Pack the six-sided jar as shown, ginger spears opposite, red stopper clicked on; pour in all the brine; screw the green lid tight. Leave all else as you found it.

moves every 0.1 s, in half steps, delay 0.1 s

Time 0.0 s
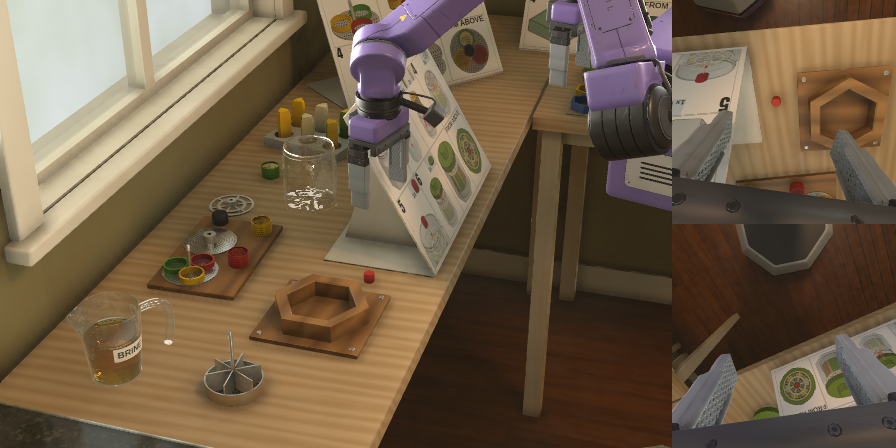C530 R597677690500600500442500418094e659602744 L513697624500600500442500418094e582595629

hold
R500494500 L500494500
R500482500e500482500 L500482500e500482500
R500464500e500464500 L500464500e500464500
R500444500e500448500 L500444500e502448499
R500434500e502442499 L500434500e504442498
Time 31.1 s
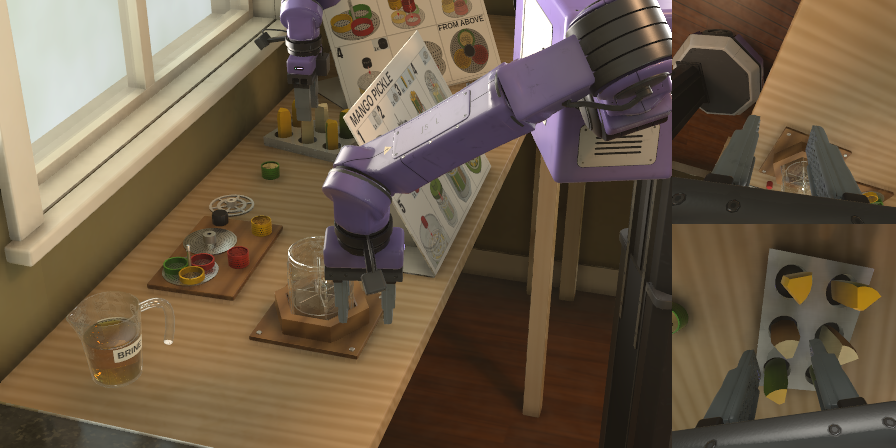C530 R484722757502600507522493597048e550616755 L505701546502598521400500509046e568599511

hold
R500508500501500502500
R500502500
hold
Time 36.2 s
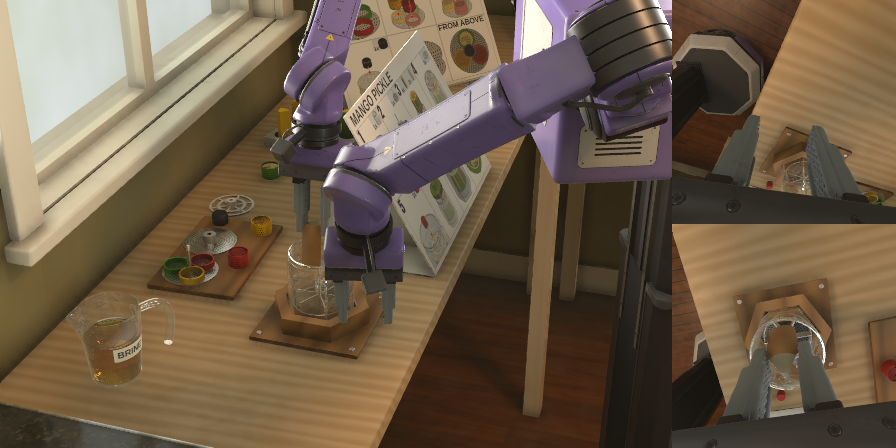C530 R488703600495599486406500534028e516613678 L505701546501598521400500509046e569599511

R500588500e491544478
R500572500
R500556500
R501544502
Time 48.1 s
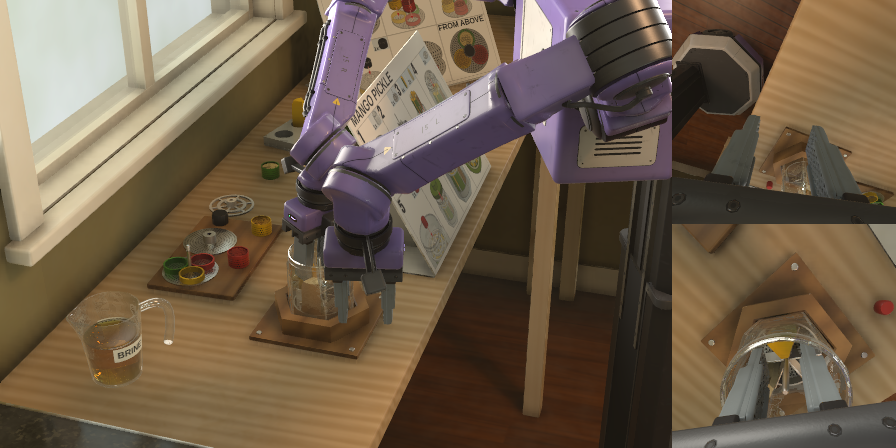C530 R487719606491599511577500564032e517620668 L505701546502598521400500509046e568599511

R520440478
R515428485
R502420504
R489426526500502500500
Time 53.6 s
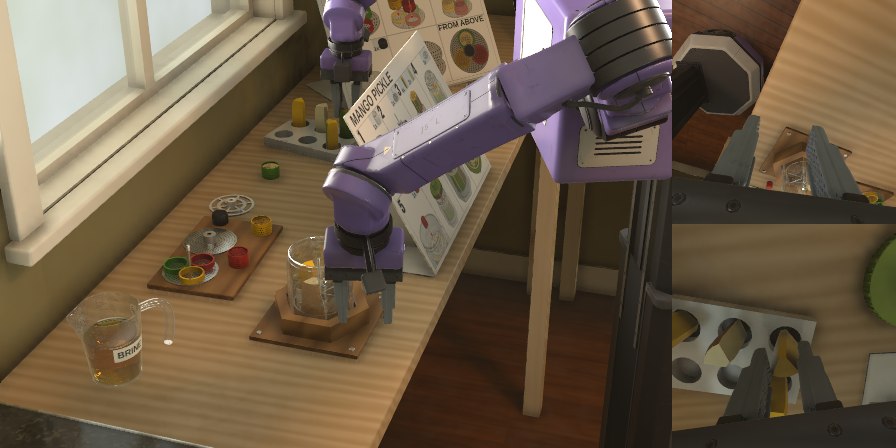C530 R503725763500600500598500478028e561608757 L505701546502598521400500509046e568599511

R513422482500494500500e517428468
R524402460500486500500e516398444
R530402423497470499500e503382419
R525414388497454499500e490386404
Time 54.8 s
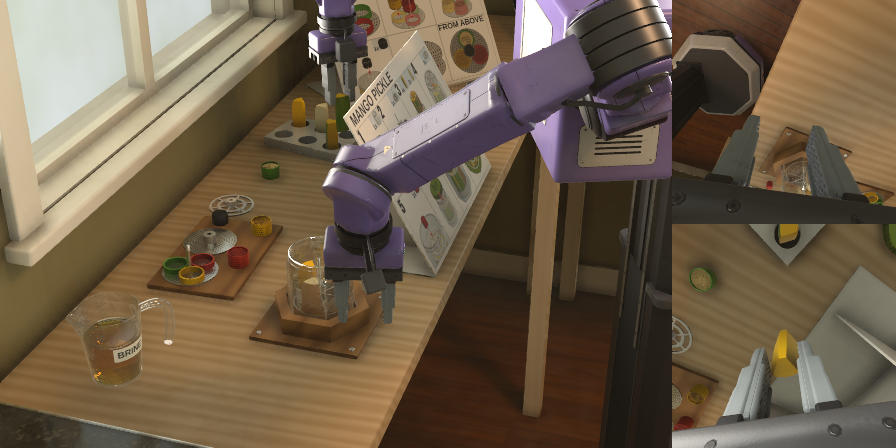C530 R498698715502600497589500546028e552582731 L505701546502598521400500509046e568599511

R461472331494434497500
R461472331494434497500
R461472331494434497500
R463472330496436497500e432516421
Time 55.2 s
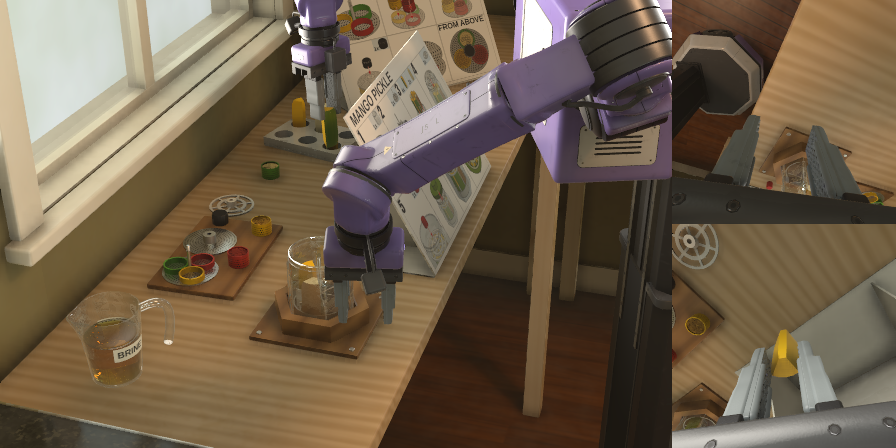C530 R492693689505600496567499574028e542584722 L505701546501598521400500509046e568599511

R465476329496436497500e433518411
R468478327496436497500e436522403
R476482325495434496500e438530399
R483486324495432496500e443534395
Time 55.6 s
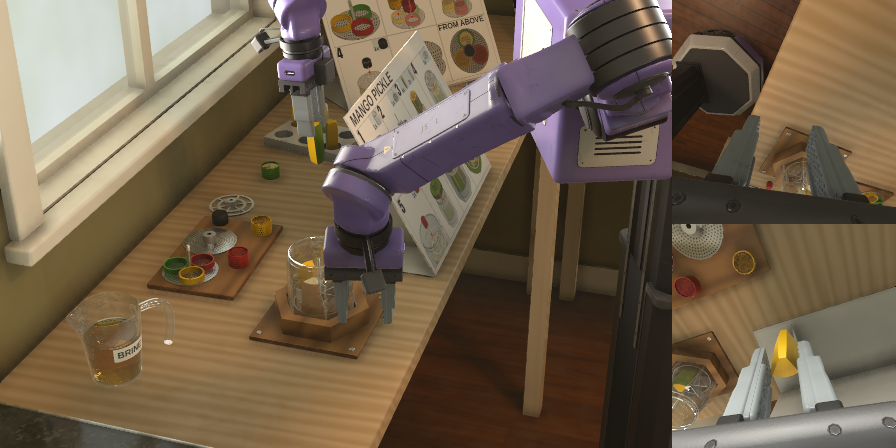C530 R486690663508600498538499593028e532587707 L505701546501598521400500509046e568599511

R494488325495432496500e452538390
R506488325497436495500e461538387
R519488325497444495500e474538385
R532490328498454496500e485536384
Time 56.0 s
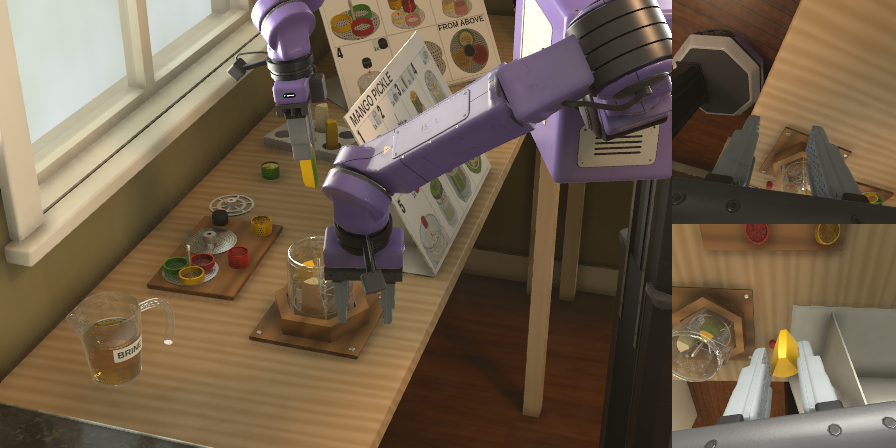C530 R485688636511599501503499600028e525592690 L505701546502598521400500509046e568599511

R540500335497466499500e493538387
R544514351497476499500e499540394
R537542388
R525568426
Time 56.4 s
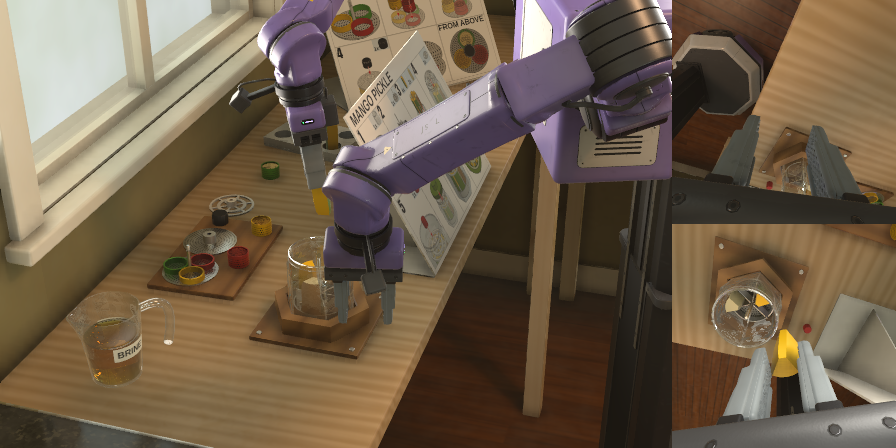C530 R491688611512599503484499599028e525598672 L505701546502598521400500509046e568599511

R512592462e474564471
R503606485e468572485
R500612496
R500610500
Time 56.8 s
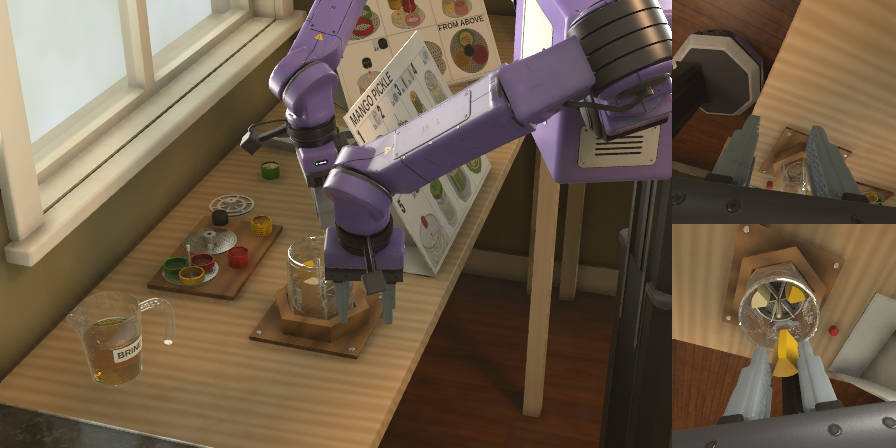C530 R493702605513599503483499598028e521609668 L505701546501598521400500509046e568599511

R500594500e476570497
R502576499
R500560500
R500548500
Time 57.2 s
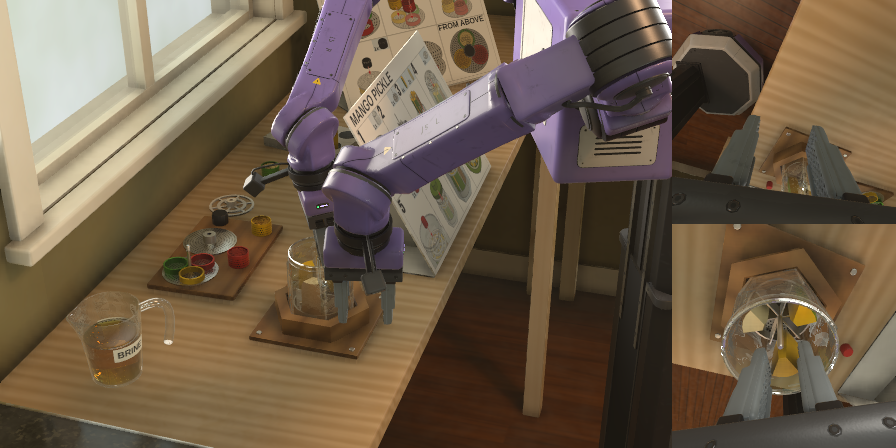C530 R493716604513599502483500598028e517619667 L505701546501598521400500509046e568599511

R501532502
hold
hold
hold
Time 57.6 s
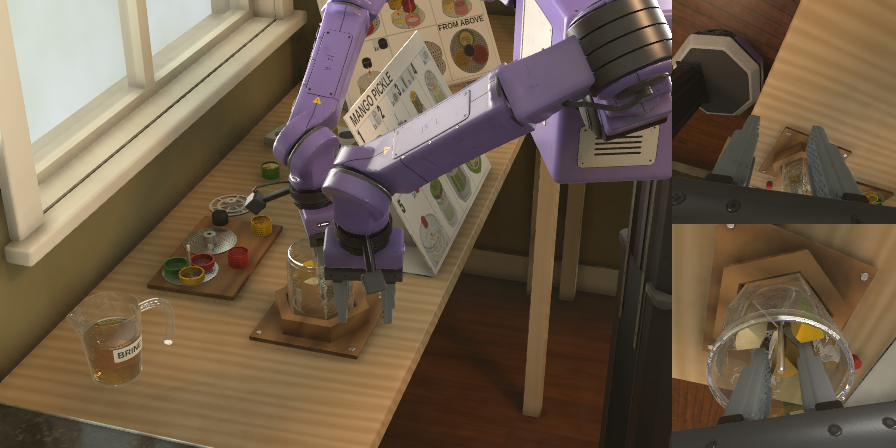C530 R493721604513599502483500598028e517621667 L505701546502598521400500509046e568599511

hold
R500500500500500500510
R500500500500500500504
hold
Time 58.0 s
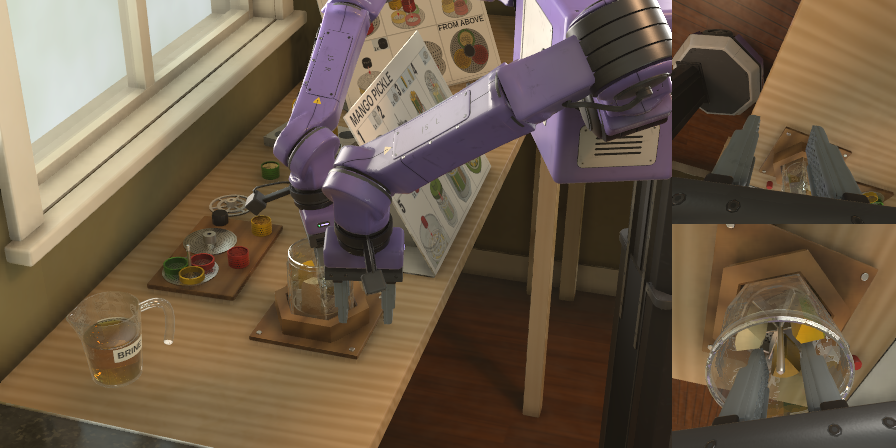C530 R493721605512599502483500598031e517621667 L505701546502598521400500509046e568599511

hold
R498492501
R493478499
R486462498
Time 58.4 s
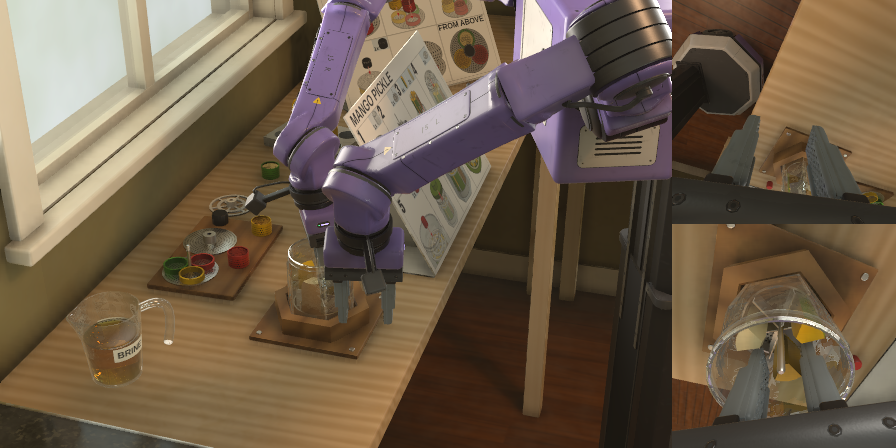C530 R493721605512599502483500598032e517621667 L505701546502598521400500509046e568599511

R476452497
R476440497
R484426499
R488416511500498500500
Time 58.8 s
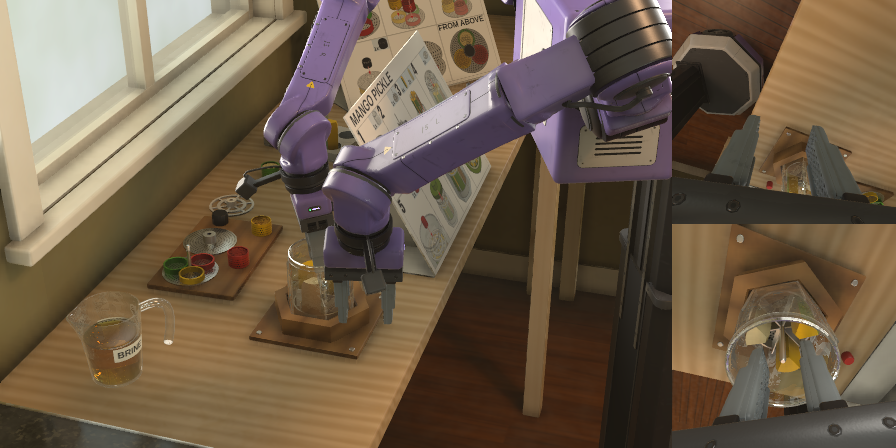C530 R490712604512599502483500599032e518617668 L505701546502598521400500509046e568599511

R487418532500494500500
R477436564500488500510
R464462600500478500500
R456484631501468502500e494466589
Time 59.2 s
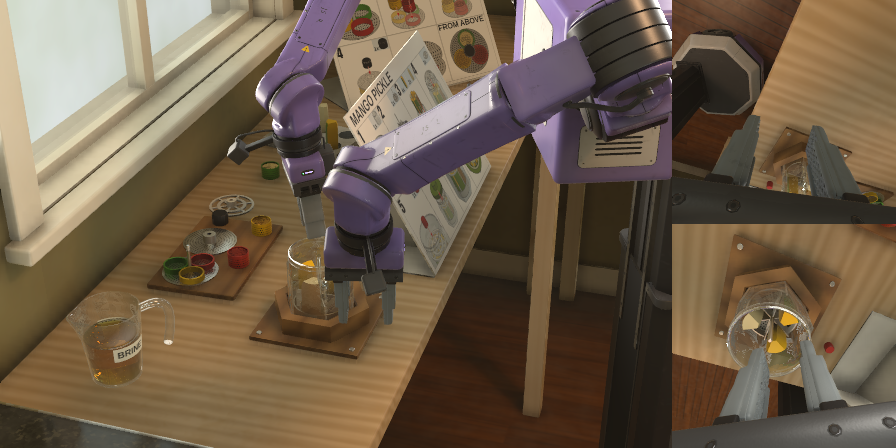C530 R486701611512599502478500597042e518610676 L505701546501598521400500509046e568599511

R451500652501456502500e497470598
R454506662499448503500
R458508666499442503500
R468508668499438503500
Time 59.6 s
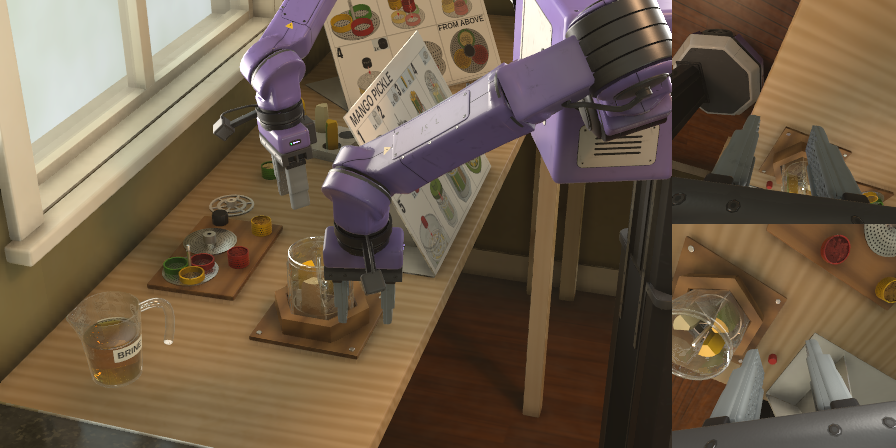C530 R479701636509599504454500589042e517605692 L505701546502598521400500509046e568599511

R480510669499436503500
R491512669499434503500e531482615
R505514669499436503500e540482617
R514516669497436504500e548486617
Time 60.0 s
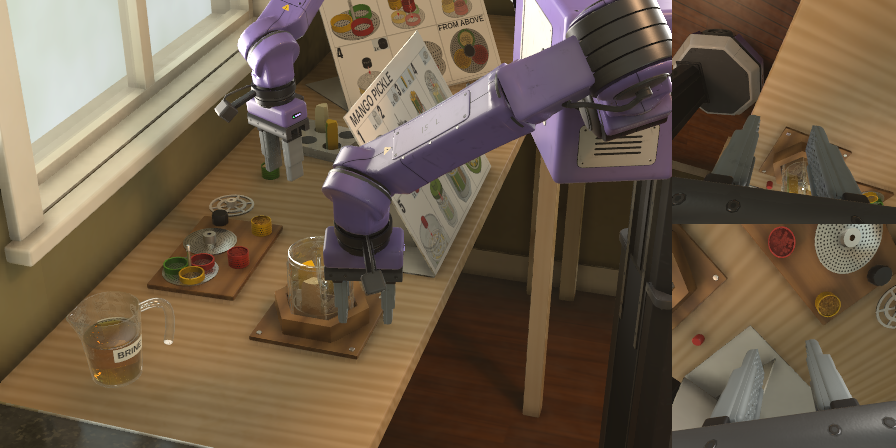C530 R476703662505600506426500567042e521603711 L505701546502598521400500509046e568599511

R522516667497438504500
R525518665496438502500
R526518667498438501500
R526516667498436501500
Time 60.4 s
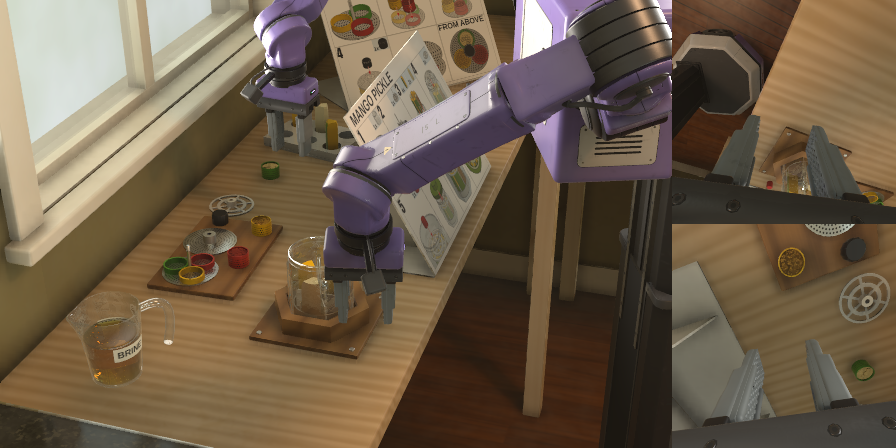C530 R479705688502600505408500538042e530602730 L505701546502598521400500509046e568599511

R526516667498436501500
R528516666497436499500
R528516666497436499500e585524582
R528516666497436499500e585528573
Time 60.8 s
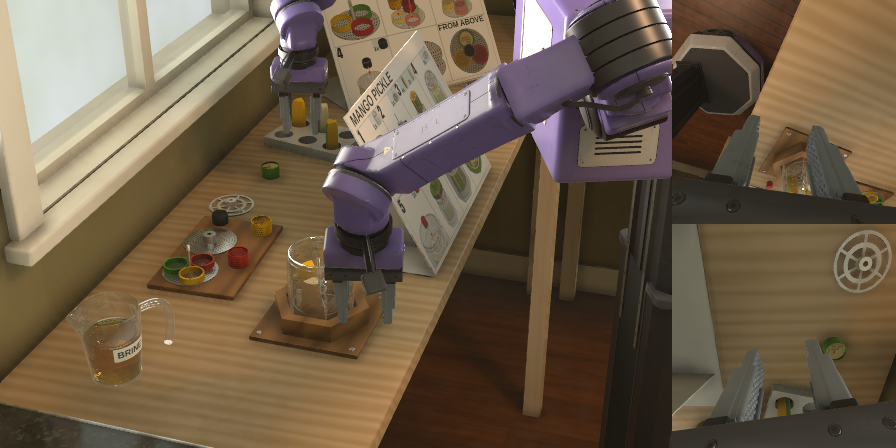C530 R483708714500600503400500504042e544606746 L505701546502598521400500509046e568599511

R529516668497436499500e582530563
R529516668499440498500
R529514668499446498500
R528514666499456498500
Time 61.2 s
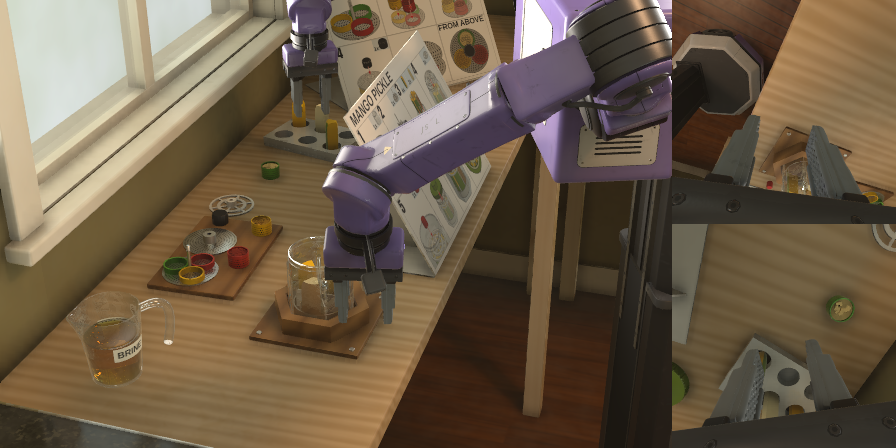C530 R487710740499600500404499471042e557611756 L505701546502598521400500509046e568599511

R525514661499466498500
R524512645501478497500
R518510621502486499500
R514506587
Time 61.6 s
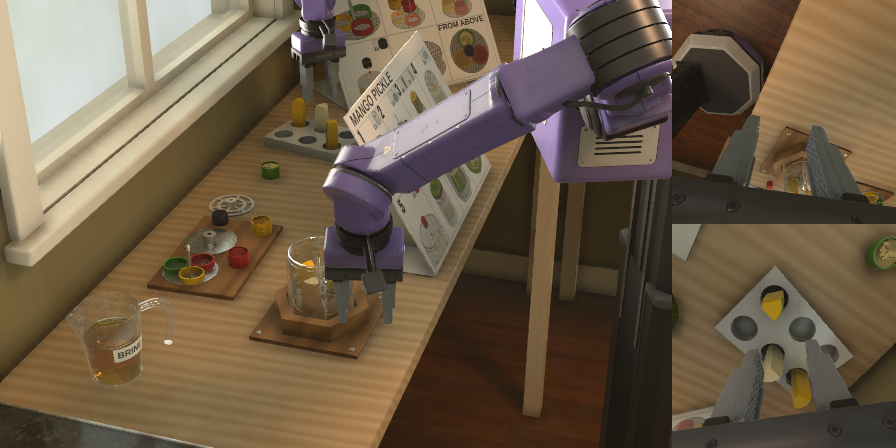C530 R491713763500600499410499456042e564616761 L505701547502598521400500509046e568599511

R507502553
hold
hold
hold
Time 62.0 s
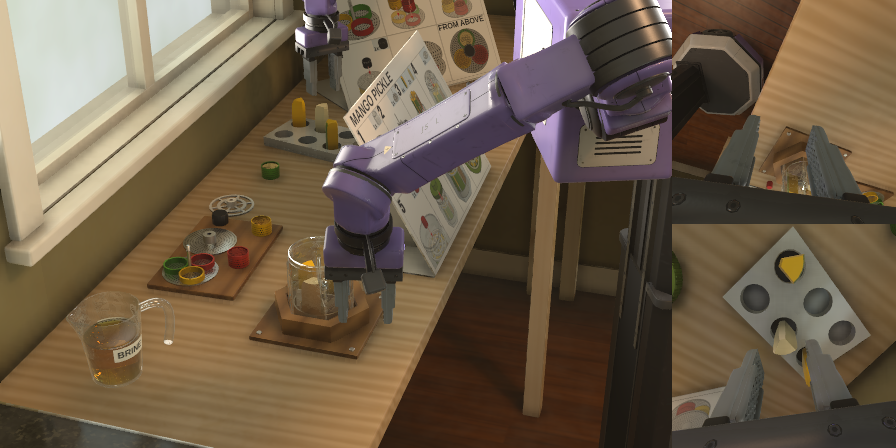C530 R492713770500600500411499455042e565618761 L505701546502598521400500509046e568599511

hold
R499512503
R497528504
R497546504
R499554503
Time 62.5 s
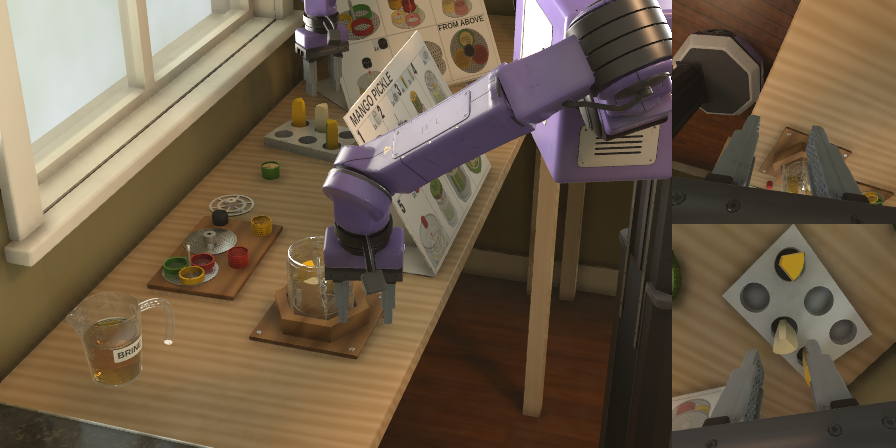C530 R491715770500600500411500455042e564619761 L505701546501598521400500509046e568599511

R501552502
R500544500
R500528500
hold
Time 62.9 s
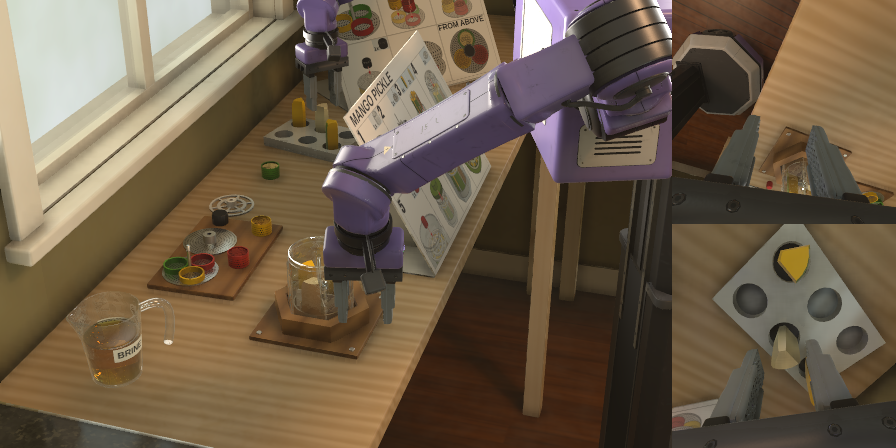C530 R491723770500600500411500455042e561623761 L505701546502598521400500509046e568599511

R500504500
hold
hold
R500500500500498500482
hold
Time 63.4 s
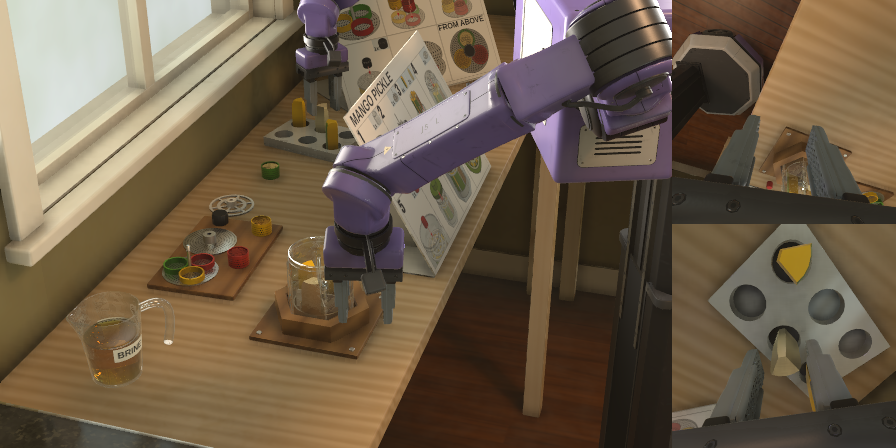C530 R491724770500600500411500455041e561623761 L505701546502598521400500509046e568599511

hold
hold
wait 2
R500478500
R498454496
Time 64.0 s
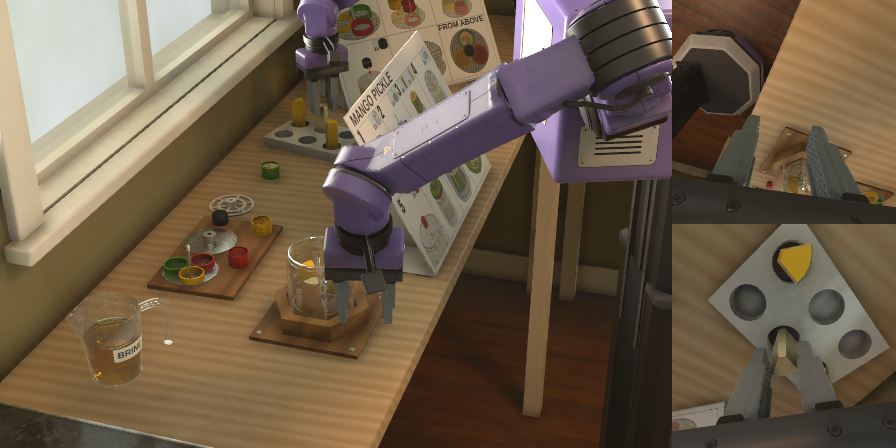C530 R491724770500600500411500454028e561623761 L505701546502598521400500509046e568599511

R489426479500502500500e511462494
R478410457500504500500
R463412420502508499500
R452422390502514499500
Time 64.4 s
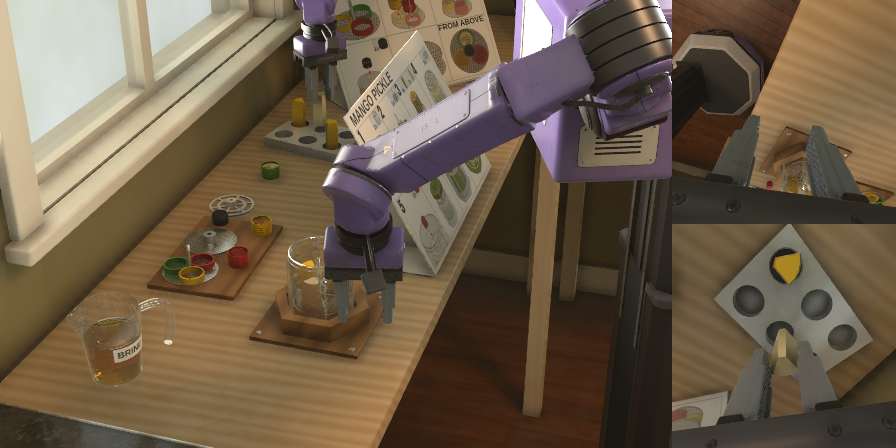C530 R489714767499600500411499455028e562617760 L505701547502598521400500509046e568599511

R450438361503518501500
R457450349503522501500
R469460340501526502500
R480464337501528502500
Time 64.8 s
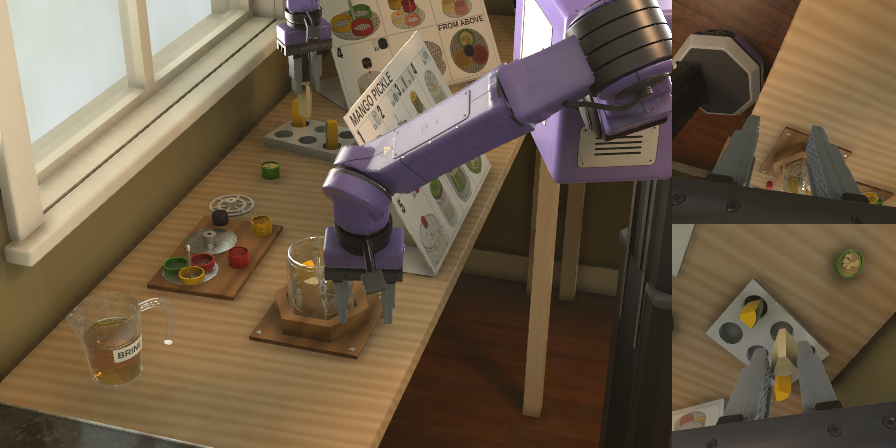C530 R482704746499600502407500464028e555609754 L505701546502598521400500509046e568599511

R490468334501528502500e448454448
R494470332504528503500
R495474331503528501500
R495474331503528501500
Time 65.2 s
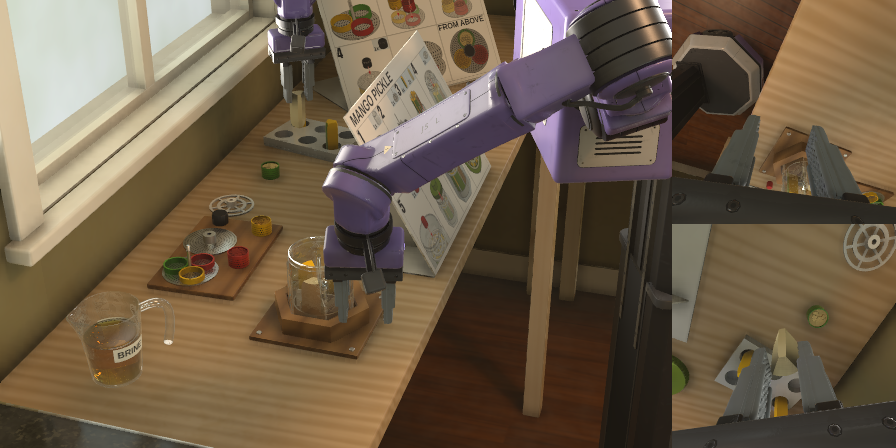C530 R480698720499600504402500479028e546601745 L505701546502598521400500509046e568599511

R494474329501528502500
R494474332501526502500
R494474332501526502500
R493472330501526502500e439478396
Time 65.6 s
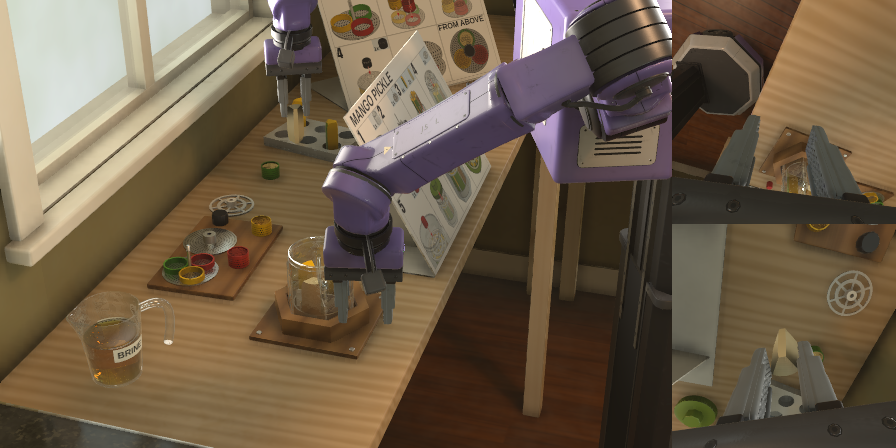C530 R479694694499600507400500494028e536597732 L505701546502598521400500509046e568599511

R493472330503528501500e444480387
R494472329503528501500e447486381
R499474329503528501500e453494380
R503478329502528499500e461500378
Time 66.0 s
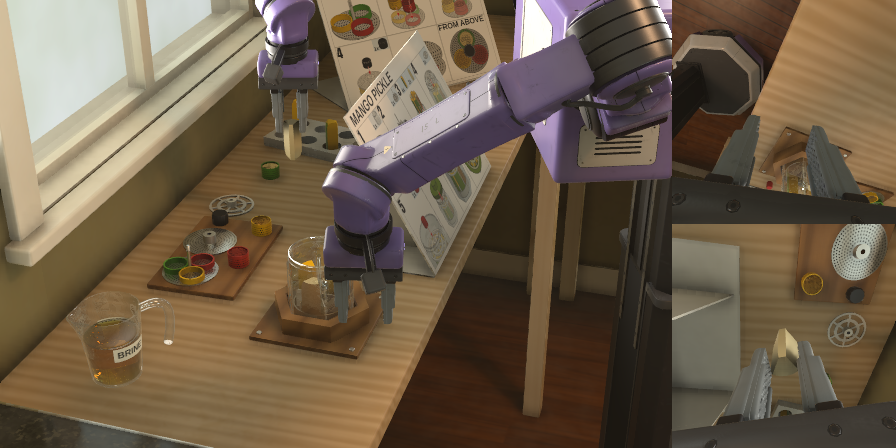C530 R479690668500600509400500509028e528594714 L505701546502598521400500509046e568599511

R511480330500528500500
R519484332500528500500
R528484332501526502500
R537486334503524501500
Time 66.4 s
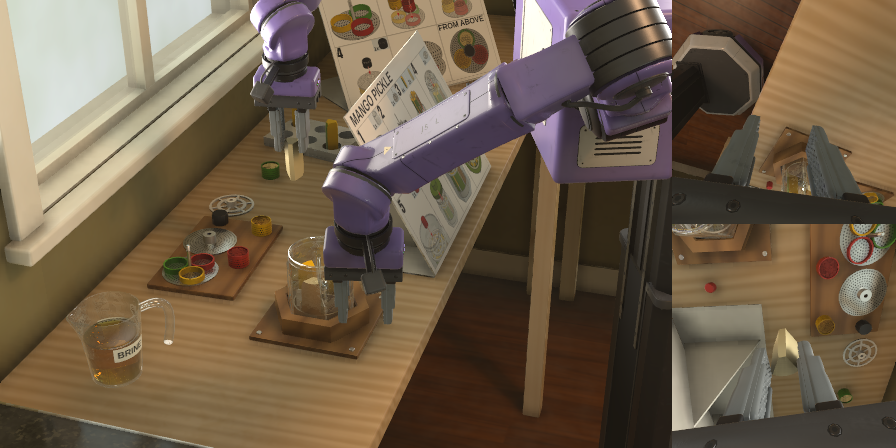C530 R480687642502599510403500524028e523595694 L505701546502598521400500509046e568599511

R546492336500520500500e499518377
R551504347500514500500
R544528376
R534552410
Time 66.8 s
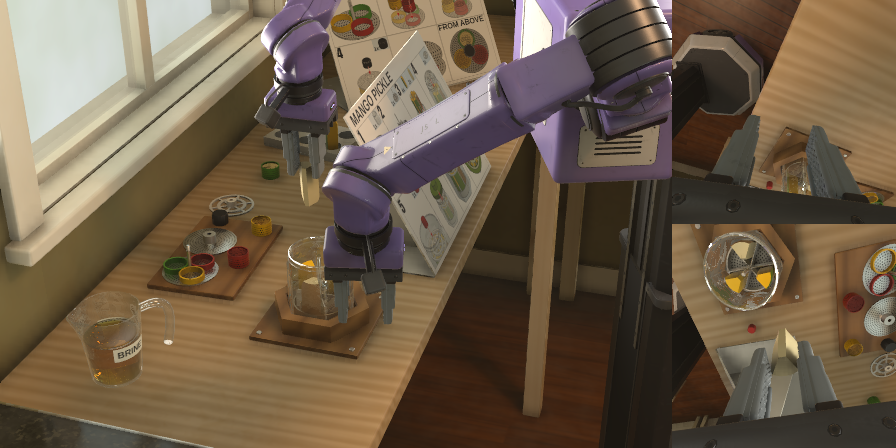C530 R488686617503599512406499534028e523599676 L505701546502598521400500509046e568599511

R519578450498502501500
R509596477
R501608493
R497608499
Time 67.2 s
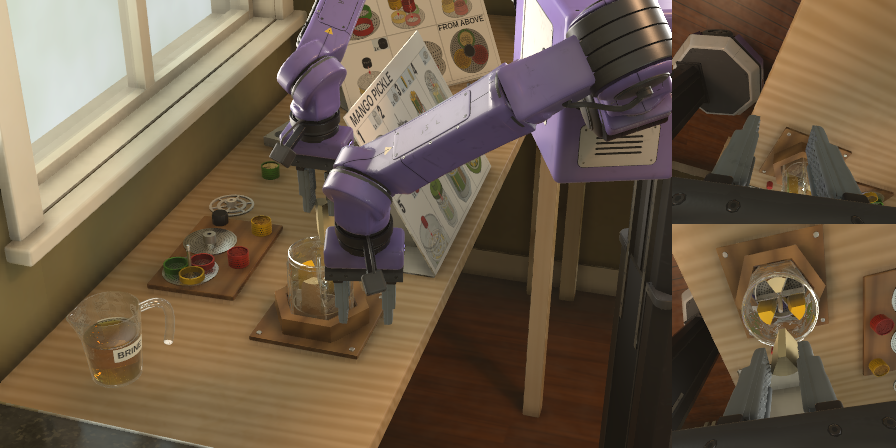C530 R491698608504599511406499535028e521607669 L505701546501598521400500509046e568599511

R498594501
R498574501e484552495
R500558500e486546498
R500544500e490536498
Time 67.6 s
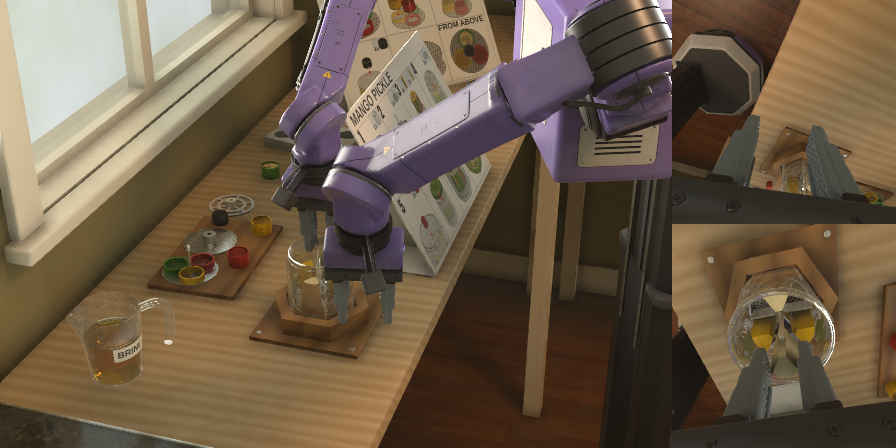C530 R491713608503599511406499535028e518616667 L505701546501598521400500509046e568599511

R501530502
hold
hold
hold
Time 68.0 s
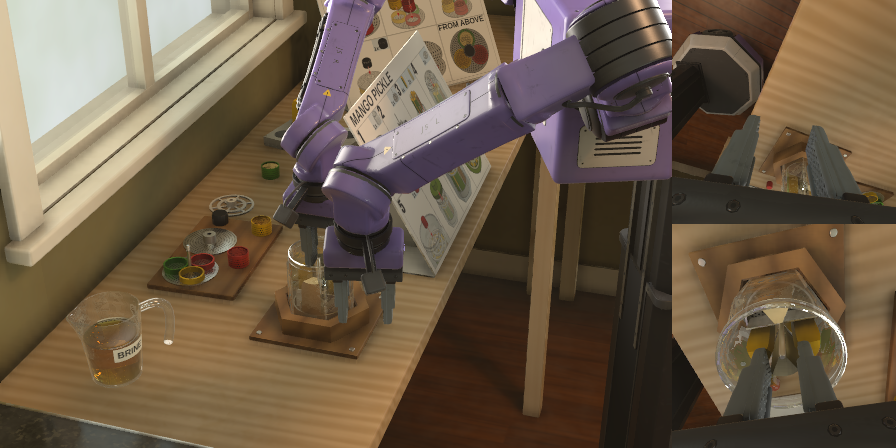C530 R491718608503599511406499535028e518619667 L505701546502598521400500509046e569599511

hold
R500500500500500500510
R500500500500500500504
hold
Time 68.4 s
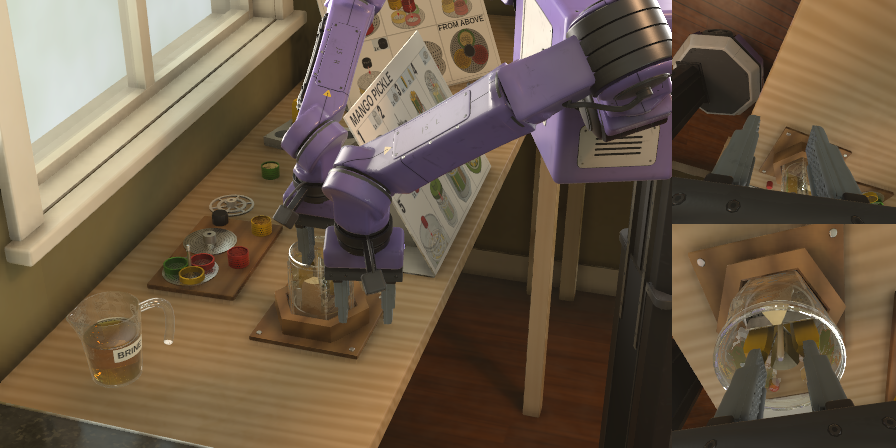C530 R491718608503599511406499535036e518619667 L505701546502598521400500509046e569599511

hold
hold
hold
hold
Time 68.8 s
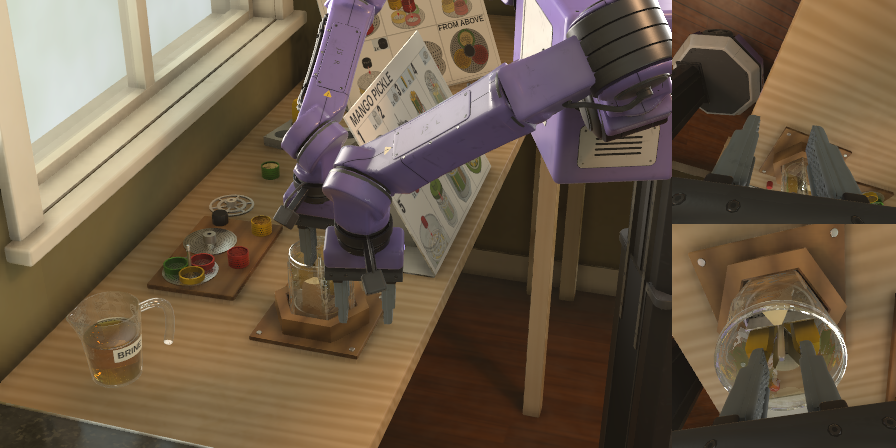C530 R491718608503599511406499535032e518619667 L505701546502598521400500509046e569599511

hold
hold
hold
hold
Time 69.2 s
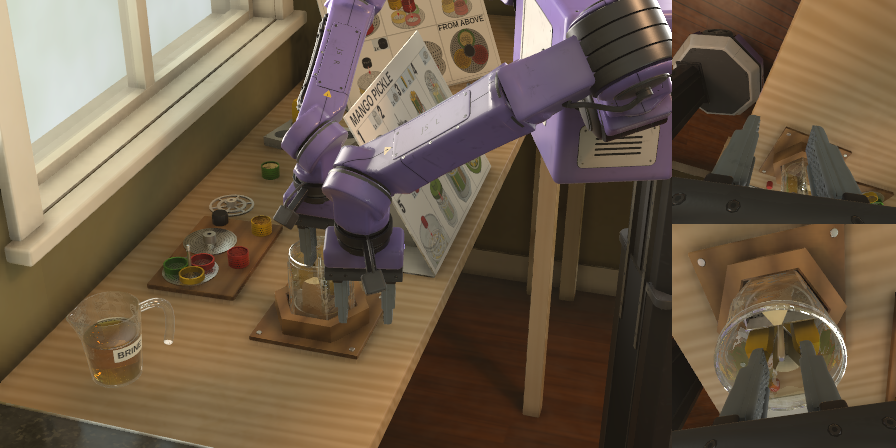C530 R491718608503599511406499535032e518619667 L505701546502598521400500509046e569599511

R497484495
R496470488
R493454479
R492446475
R490434485e503482505
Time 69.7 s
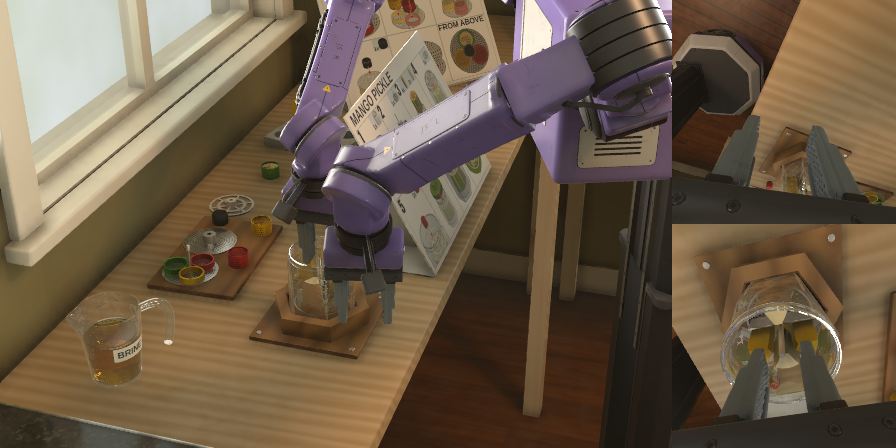C530 R490713606503599511406499535032e518617666 L505701546502598521400500509046e568599511

R488428502500502500510e499474521
R479438538500506500500
R468460573500512500500
R454488610497522499500
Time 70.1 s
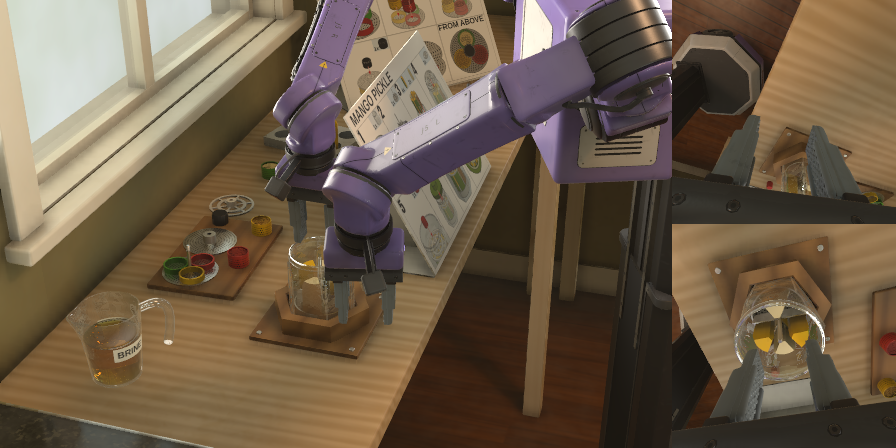C530 R488703607503599511407499536042e518613671 L505701546502598521400500509046e568599511

R444506635497532499500
R444518653496540502500
R450520664496546502500
R463518668496548502500e507482625
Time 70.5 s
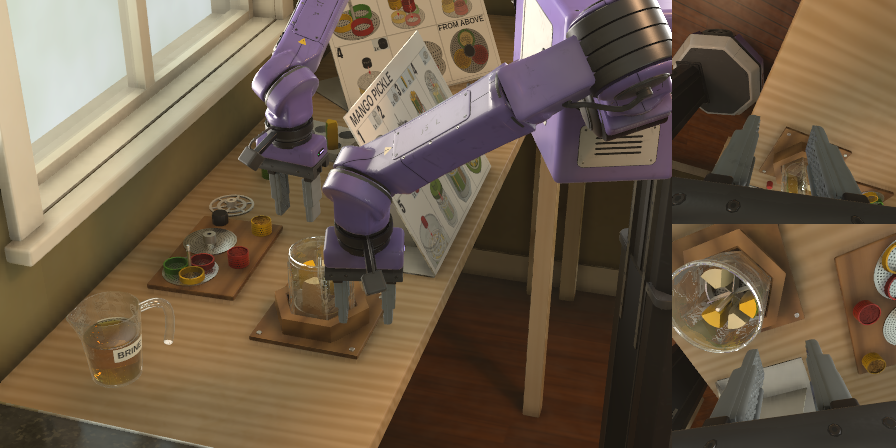C530 R480704627504600508414499551042e515610689 L505701546502598521400500509046e568599511

R481516670496550502500
R499514672496550502500
R513512672497550504500
R523512670499550503500
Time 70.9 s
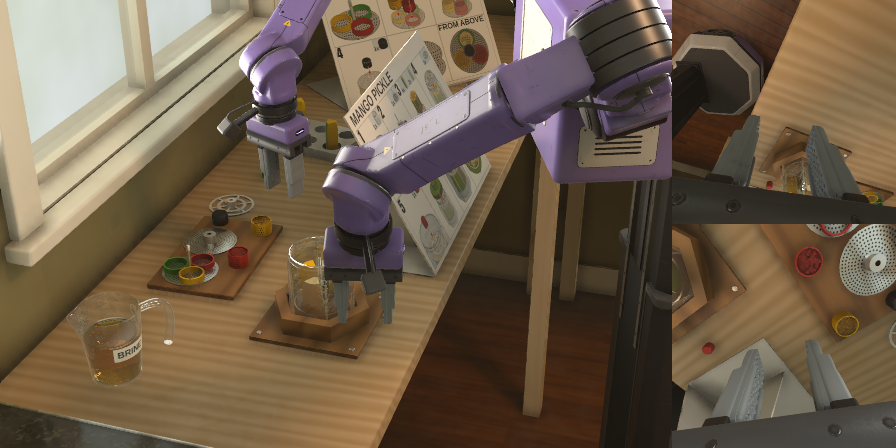C530 R476706654505600505431500573042e519607710 L505701546502598521400500509046e568599511

R531512671499548503500
R534512669499548503500
R537510670499548503500e578490615
R539510669499550503500e585494607
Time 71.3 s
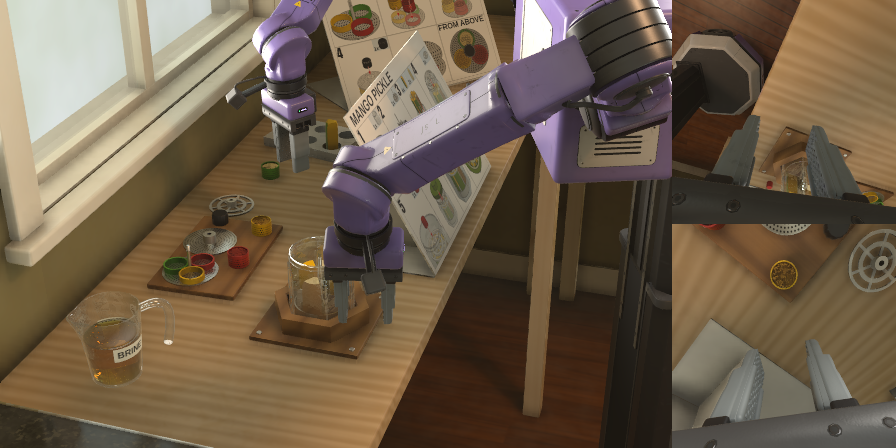C530 R480708681504600502453500588042e529605730 L505701546502598521400500509046e568599511

R539510669499550503500
R539512669500550504500
R540512671500548504500
R540512671502546504500
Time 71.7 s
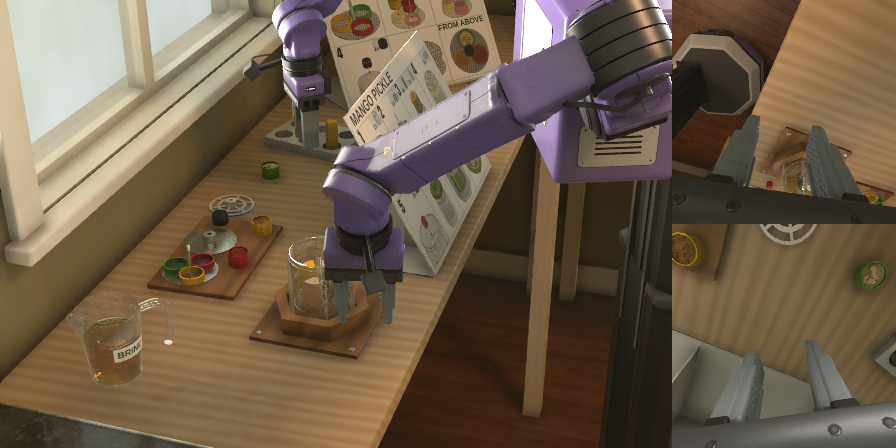C530 R486710707502600500478500598042e544606747 L505701546502598521400500509046e568599511

R541512670501542502500
R541512666503534501500e594524555
R539512658503526501500e582520541
R534510635503516501500
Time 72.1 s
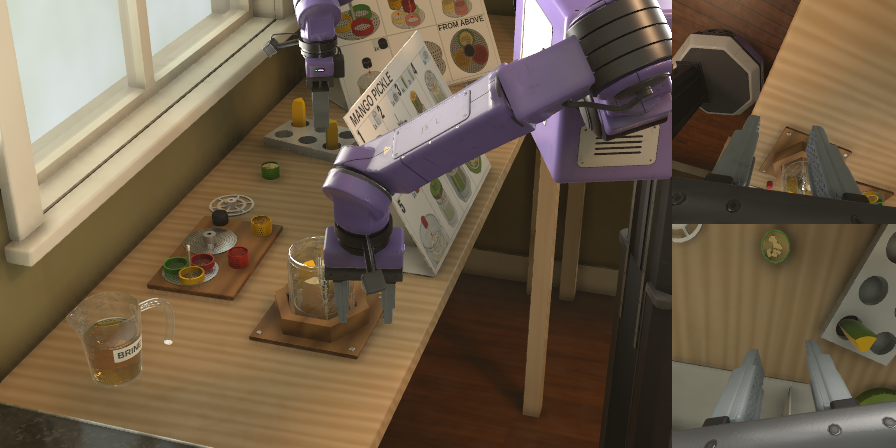C530 R492712733500600499500501600042e560611757 L505701546502598521400500509046e568599511

R529508607
R518504569502504499500
hold
R502498517
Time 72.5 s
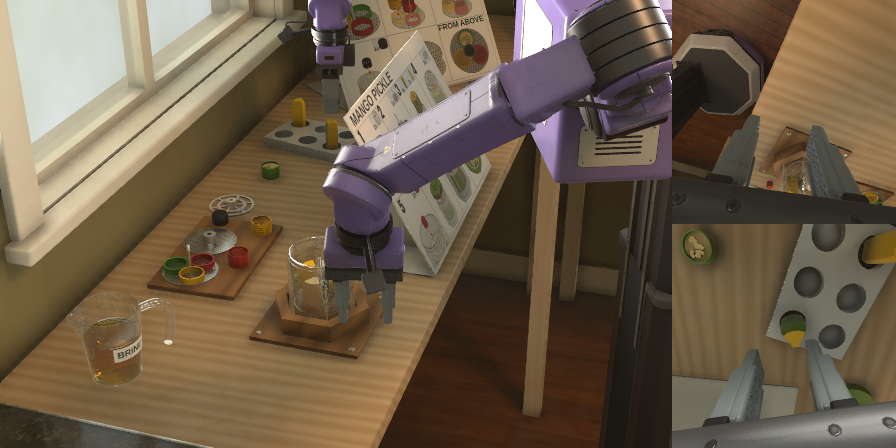C530 R496713749499600499505501600042e566613760 L505701546502598521400500509046e568599511

hold
hold
hold
hold
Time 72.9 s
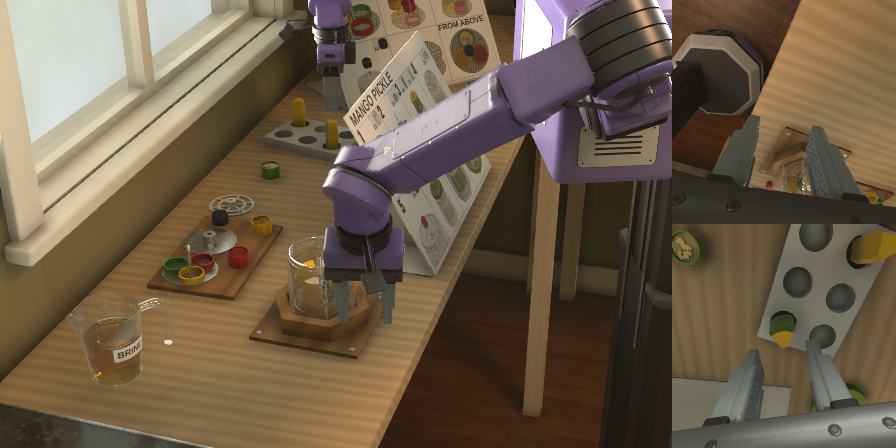C530 R496713750500600500506500600042e566612760 L505701546502598521400500509046e568599511

R500514500
R499530498
R501548497
R499554498
R500552500
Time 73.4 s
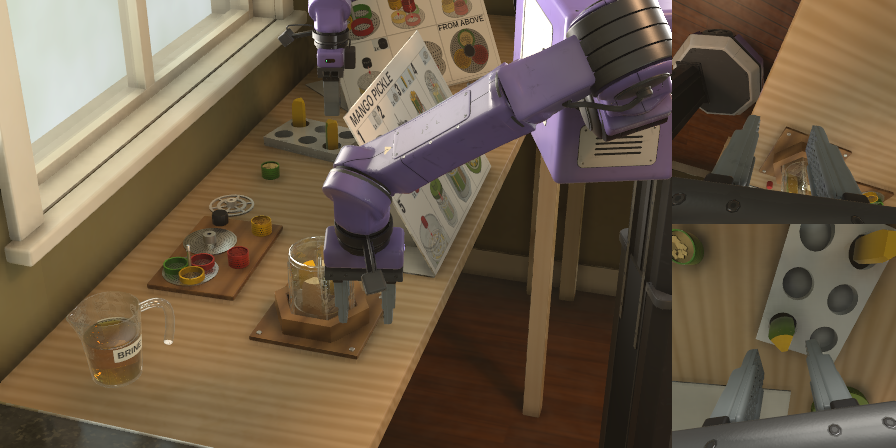C530 R496718750500600500506500600042e564616760 L505701546502598521400500509046e568599511

R500544500
R500528500
hold
R500504500
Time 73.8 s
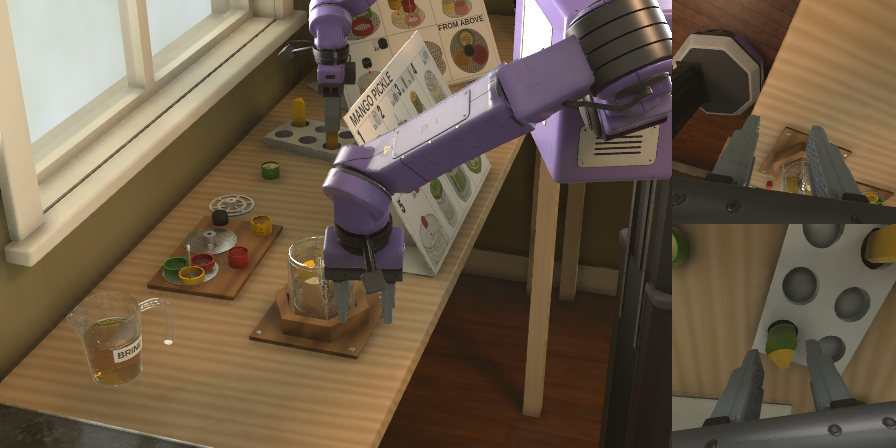C530 R496724750500600500506500600042e562619761 L505701546502598521400500509046e568599511

hold
hold
R502500499500500500482
hold
